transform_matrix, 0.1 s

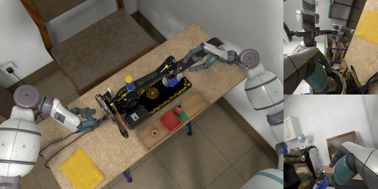R 673 -425 857, 24 82 -51, 91 -1 41, 13, tips 21 35 153, 23 81 155, 9 55 93. L 694 59 915, -11 -76 -64, 98 1 -17, 17, tips 21 -32 153, 23 -85 155, 9 -54 92. Base. Camera 324 61 1800, 35 -21 -91, -59 -81 -3
right matrix: -0.336 0.912 0.237 0.673 0.566 -0.006 0.824 -0.425 0.753 0.411 -0.514 0.857; gripper: 0.013; thumb: 0.021 0.035 0.153; index: 0.023 0.081 0.155; middle: 0.009 0.055 0.093
left matrix: -0.137 0.985 -0.105 0.694 0.652 0.009 -0.758 0.059 -0.746 -0.172 -0.644 0.915; gripper: 0.017; thumb: 0.021 -0.032 0.153; index: 0.023 -0.085 0.155; middle: 0.009 -0.054 0.092
base: 0.000 0.000 0.000

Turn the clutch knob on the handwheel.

right matrix: -0.336 0.912 0.237 0.673 0.566 -0.005 0.824 -0.424 0.753 0.411 -0.515 0.858; thumb: 0.021 0.035 0.154; middle: 0.008 0.055 0.093
left matrix: -0.140 0.984 -0.108 0.694 0.648 0.009 -0.761 0.057 -0.748 -0.177 -0.639 0.917
